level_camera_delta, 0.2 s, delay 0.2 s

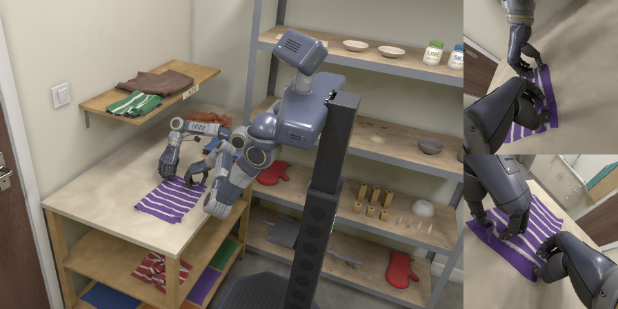R -201 1015 1501, -1 100 -4, -25 -4 -97, 24, tips 15 28 124, 21 67 126, 4 67 125, -12 64 121, -28 66 109. L -85 1015 1463, -4 100 1, 98 4 -18, 30, tips 15 -25 124, 21 -70 126, 4 -70 125, -13 -70 122, -29 -70 110. Base. Camera 1837, 4 50 86, 100 -7 0

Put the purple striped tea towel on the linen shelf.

R503497502502504499504t500497500i500502500m500501500r500505501l500504500 L504497500499500498504t500503500i500498500m500498500r500498500l501497499 B500500500
